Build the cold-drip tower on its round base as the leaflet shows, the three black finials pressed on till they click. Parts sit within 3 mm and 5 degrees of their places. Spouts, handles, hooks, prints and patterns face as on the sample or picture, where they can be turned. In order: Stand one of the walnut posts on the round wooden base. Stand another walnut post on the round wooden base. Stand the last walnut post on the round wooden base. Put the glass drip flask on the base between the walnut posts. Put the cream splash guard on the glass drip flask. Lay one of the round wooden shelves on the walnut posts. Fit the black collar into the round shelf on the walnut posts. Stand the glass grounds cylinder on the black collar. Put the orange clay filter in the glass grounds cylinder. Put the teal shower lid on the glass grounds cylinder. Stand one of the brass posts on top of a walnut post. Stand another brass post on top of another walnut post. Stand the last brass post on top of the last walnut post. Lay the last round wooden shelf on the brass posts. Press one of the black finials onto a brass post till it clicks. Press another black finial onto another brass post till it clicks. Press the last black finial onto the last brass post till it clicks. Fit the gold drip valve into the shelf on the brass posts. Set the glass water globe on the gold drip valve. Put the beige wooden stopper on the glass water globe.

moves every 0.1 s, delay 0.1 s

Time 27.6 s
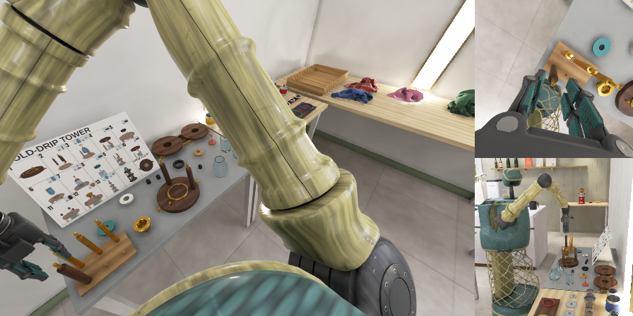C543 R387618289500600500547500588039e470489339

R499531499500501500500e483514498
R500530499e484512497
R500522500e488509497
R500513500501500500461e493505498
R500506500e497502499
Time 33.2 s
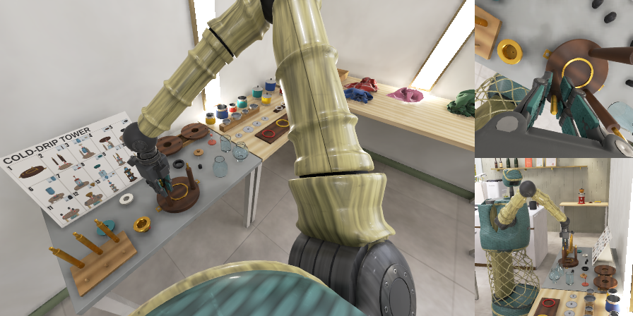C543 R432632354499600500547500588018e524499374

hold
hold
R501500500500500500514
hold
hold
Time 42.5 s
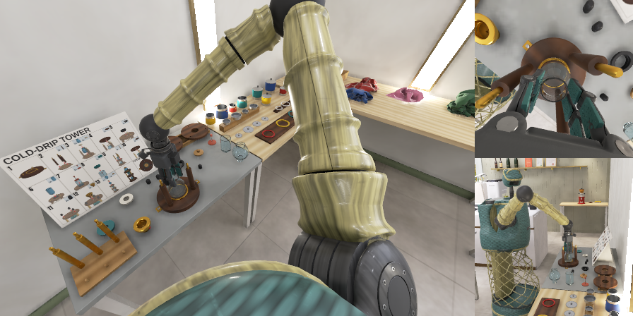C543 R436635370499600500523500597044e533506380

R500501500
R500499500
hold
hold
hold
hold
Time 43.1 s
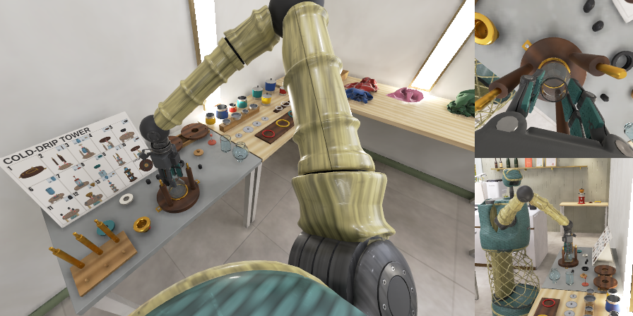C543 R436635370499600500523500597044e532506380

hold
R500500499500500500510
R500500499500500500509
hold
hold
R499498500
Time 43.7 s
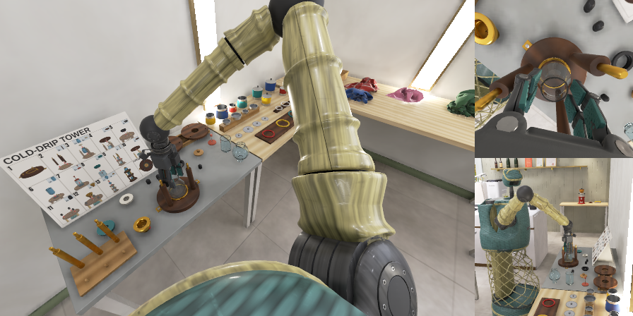C543 R436635370499600500523500597054e532506380

R499492500
R500483500
R500469500
R500458499e517486491
R499455499e518486491
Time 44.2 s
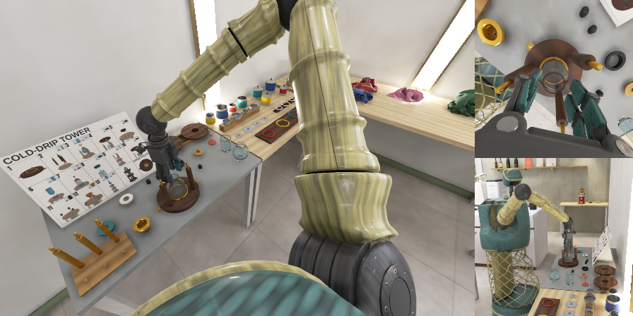C543 R436626370499600500523500597053e535503378

R494459499500500499503e510488491
R480472497
R465486495500500499505
R454501493
R449512492e448508500
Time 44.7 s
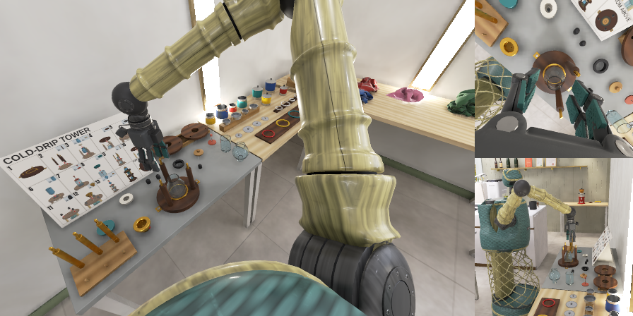C543 R428610369500600501523500597060e534496374

R451523493e447515503
R455533494500500501505e449518502
R460540494e451522502
R463544494e454526502
R465545495e455527500
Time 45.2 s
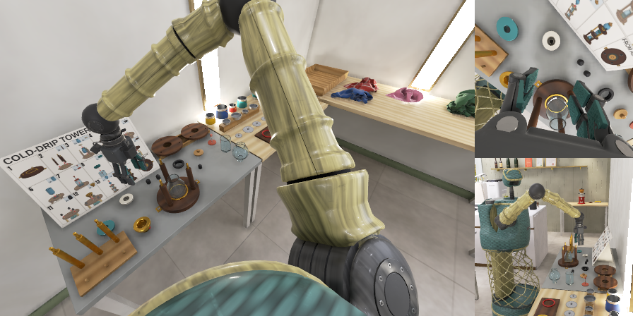C543 R402626365500600500523500597065e506504374

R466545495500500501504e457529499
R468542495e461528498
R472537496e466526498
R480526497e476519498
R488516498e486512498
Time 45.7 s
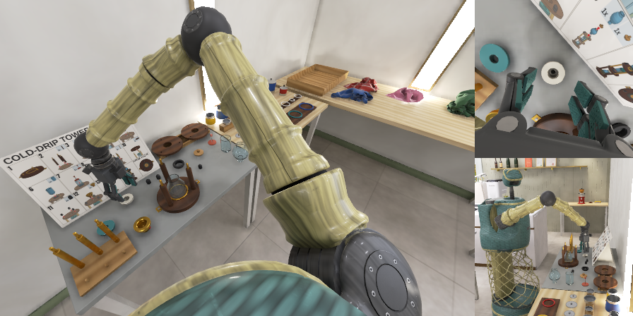C543 R385647363500600500523500597069e484520373

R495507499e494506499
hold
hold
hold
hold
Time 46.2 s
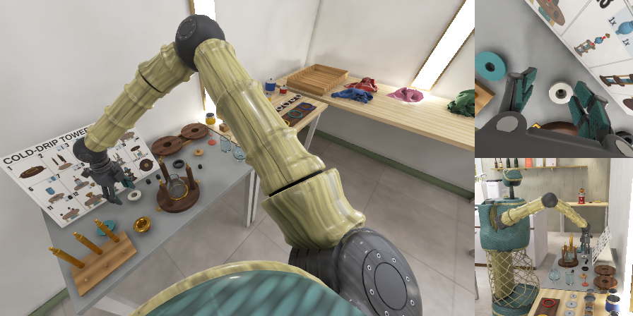C543 R383650363500600500523500597069e480523373

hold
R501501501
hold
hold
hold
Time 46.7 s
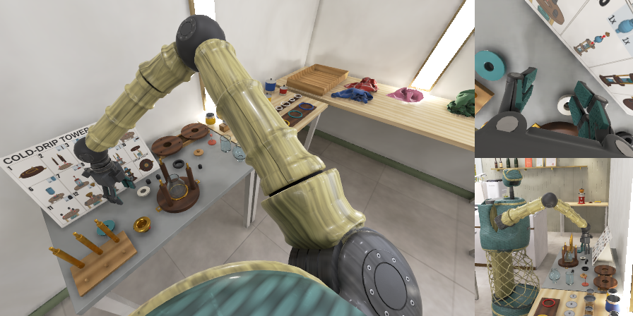C543 R383650363500600500523500597069e480523373

R501499500500502500500
R503499502500505500500
R506499504500509500500
R508500505500512500500
R510500506500515500500
R511499507500517500500e506492499
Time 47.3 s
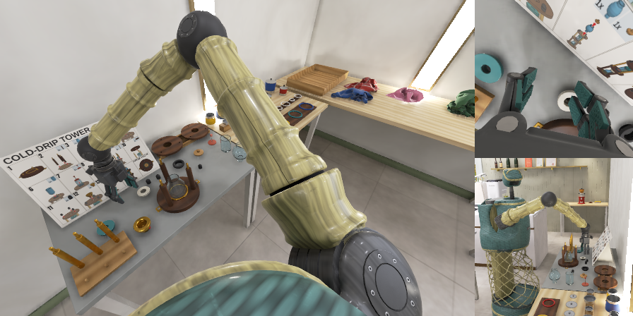C543 R385650364499600500535500594069e481521373

R512499507500518500500e507492500
R512499507500518500500e506492499
R511499508501518500500e505491498
R511499508501518500500
R512500507500518500500
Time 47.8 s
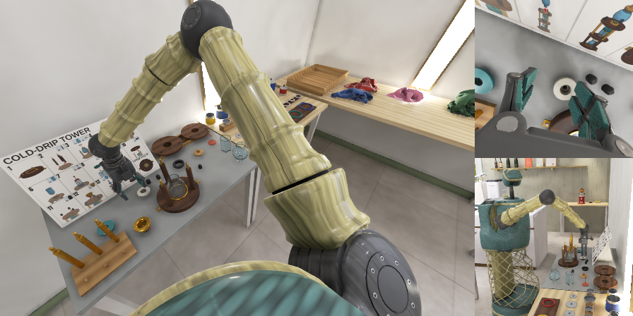C543 R391650368499600500563500577069e485516372

R512502507500518500500
R509503506500515499500
R507505505500511499500
R504512503500507500500
R502519501e495510503
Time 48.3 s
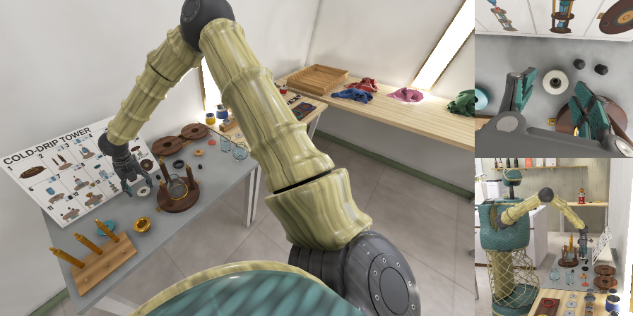C543 R397651372500600501583500556069e485513370

R501519500500501500500
R500513500
R500506499
hold
hold
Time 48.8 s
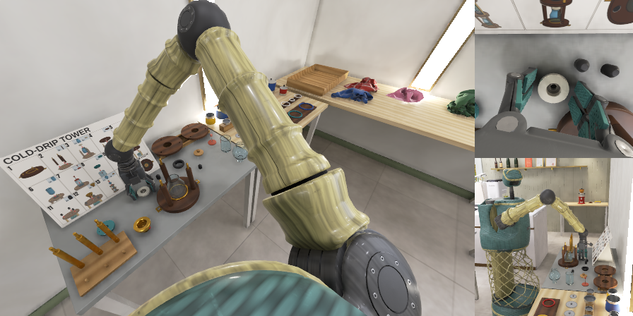C543 R397659372499600500585500553069e483517371

R500500501500500500469
hold
hold
hold
hold
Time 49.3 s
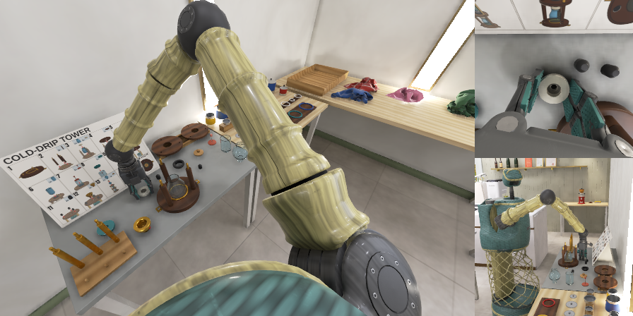C543 R397659373499600500585500553047e483517371

hold
R500493500
R501485499
R504473499500498500500e515485499
R508462499500495500500e524480500
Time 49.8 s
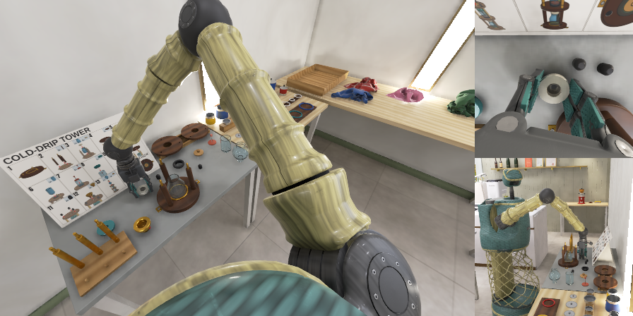C543 R397656372499600501585500553047e484515371

R513453499500492500500e532475500
R518450499500490500500e536474500
R520450498500488499500e539476500
R521451498499488499500
R521454499499488499500
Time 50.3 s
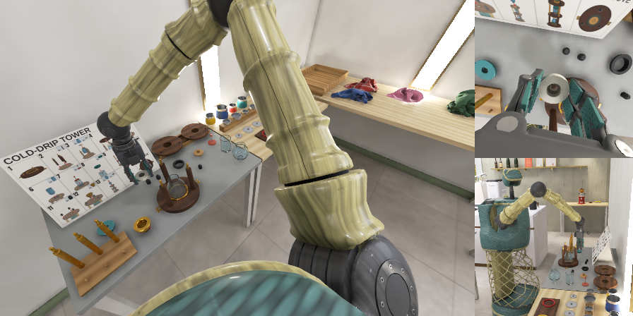C543 R406630372499600501574500567047e501502370

R521457498500487499500
R521466498500487499500e535489500
R522477498500487500500
R526488499499485500500
R530495499499483499500
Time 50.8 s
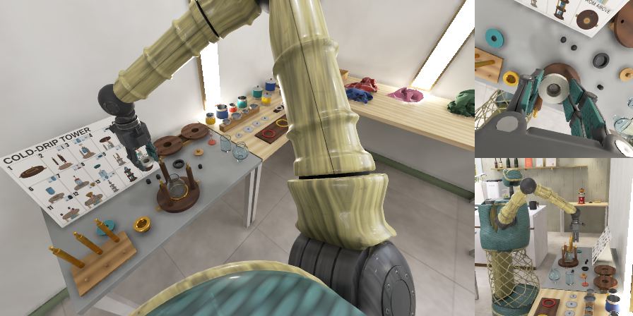C543 R418611371499600501556500583047e521494370

R532500498500482499500
R531505498500482500500e531508509
R526513498500485500500e524512510
R520521499500488499500e513513510
R512531499500492499500e500513509
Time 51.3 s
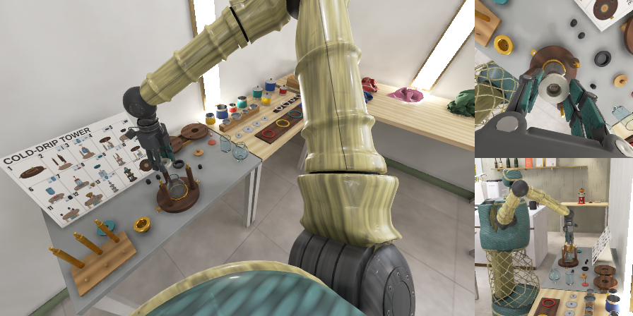C543 R434615370499600500528500596047e537497374

R506536499500496500500e491513509
R502530500e490511507
R500519500e492507505
R500508499e496503502
hold
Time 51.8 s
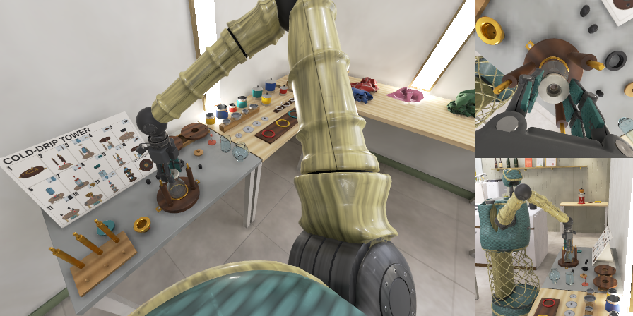C543 R436629370499600500522500598047e535503378

hold
hold
hold
R500501500
R500502500
R499504500
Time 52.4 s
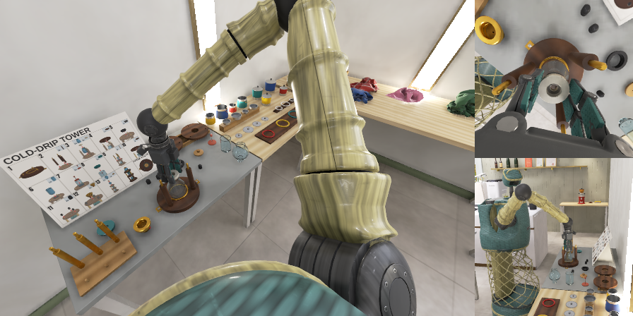C543 R436630370499600501522500597047e535503378

R499504500
R500504499
R500504499
R500504500
R500503500
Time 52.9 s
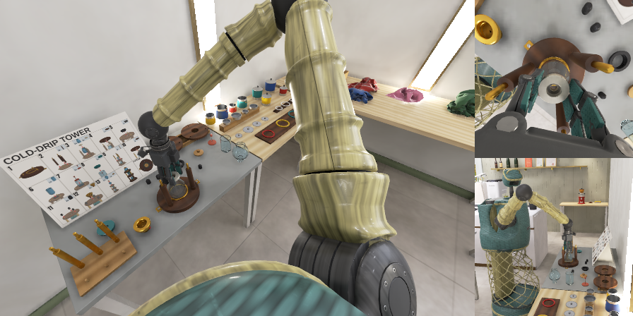C543 R436632370499600501522500597047e533504379

hold
R500500499
hold
hold
R499500500500500500513
hold
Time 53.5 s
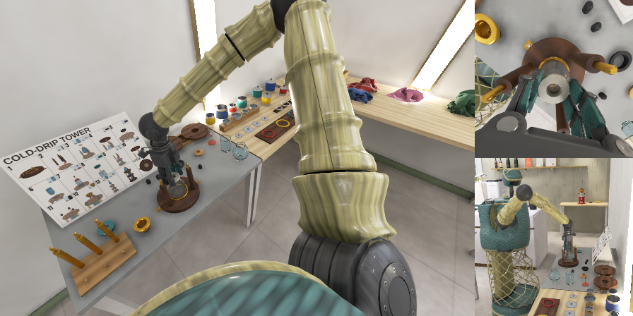C543 R436633370499600501522500597047e533504379

hold
hold
R500497499
R500493499
R500485500e508496498
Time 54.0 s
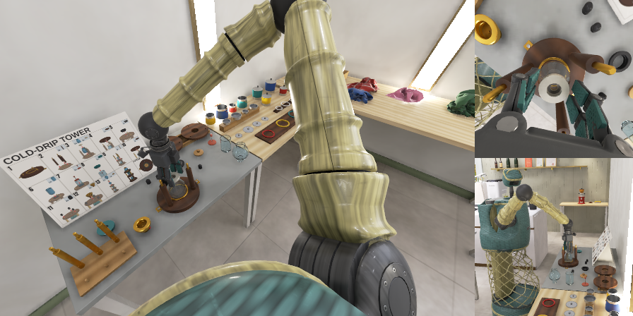C543 R436632370499600501522500597060e533504379

R500476500e512493496
R499468502e514490494
R498464506e516490493
R495465511500500501500e516493495
R494473517501500503500
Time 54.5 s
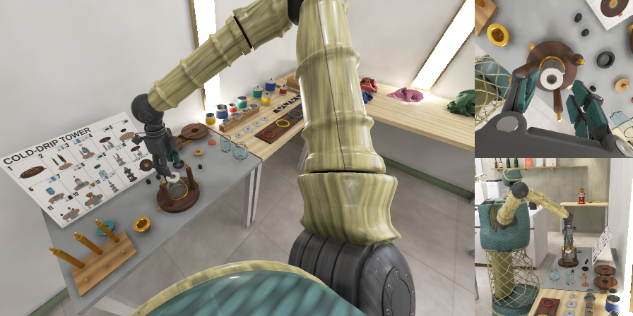C543 R435617372499600501522500597060e539500376

R493482519501500503500
R495489514500500502500
R496494507500500501500
R498498503
hold
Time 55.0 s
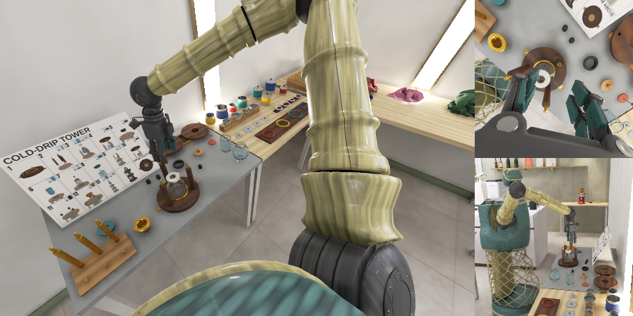C543 R433609379495600501522500597060e544499376

hold
hold
R498500505500500501500
R495501513501500502503
R491503525501500504500e502511507
R487504536501500506500e503516511
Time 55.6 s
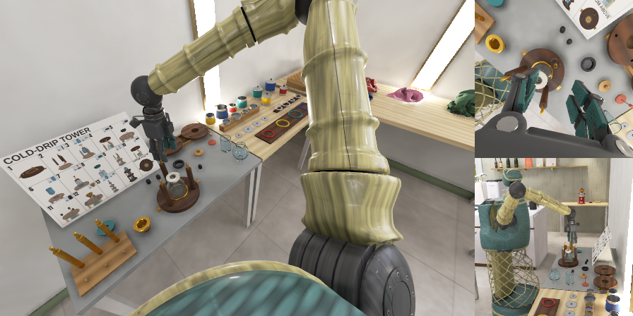C543 R432610382493600502522500597063e544500376

R485508544502500507500e501519513
R483512547502500508503e499521513
R482517547502500508500e497524514
R483520547502500508500e495526514
R484522547503501508500e494527514
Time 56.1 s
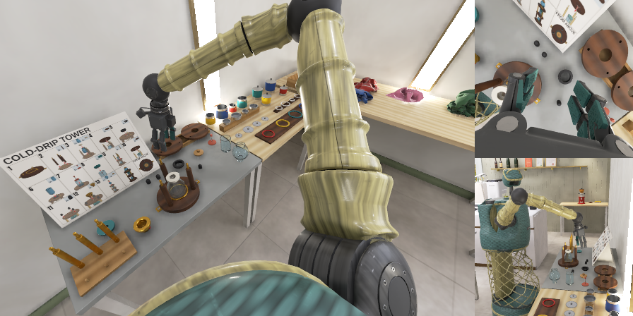C543 R424615405481598504522500598066e543511383

R484523547503501508503
R484523546503500508500
R483523546502500508500
R484524546502500508500e492533513
R484524546503500509503e492536513
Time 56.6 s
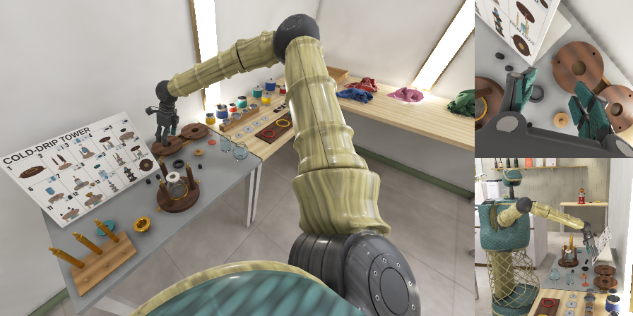C543 R416626427470595507522500597069e538526390

R484523546503501509500e490536512
R484522545503501508500e488535510
R485521542502500507500e487534508
R486519537502500507500e487533507
R490514527502501505500e493525504
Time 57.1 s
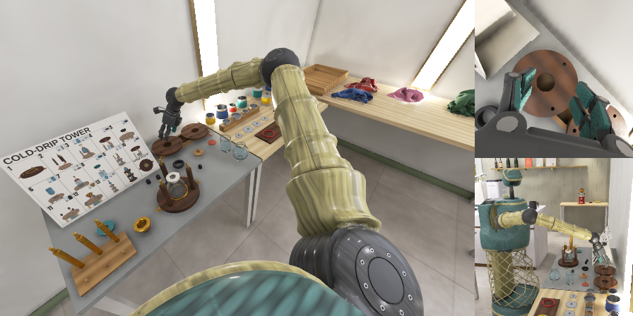C543 R407639454456589510523500597072e532545396

R494508516502501503500e496515502
R496502507e497507501
R498500501501500501500e499501500
hold
hold
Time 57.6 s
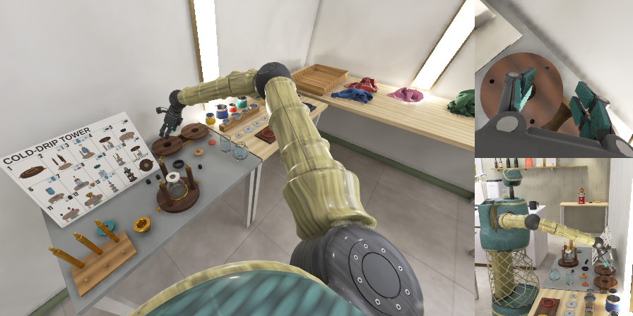C543 R404644462452587512523500597072e529553397

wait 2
R499499499
hold
R499499499
hold
R500499499
hold
R500502499
R500506499
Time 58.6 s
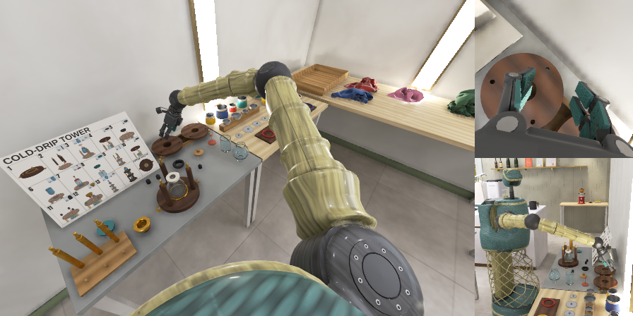C543 R404643462451586512523499597072e529552397

R500512499
R500518499
R500519499
R500513500
R500506500500500500477
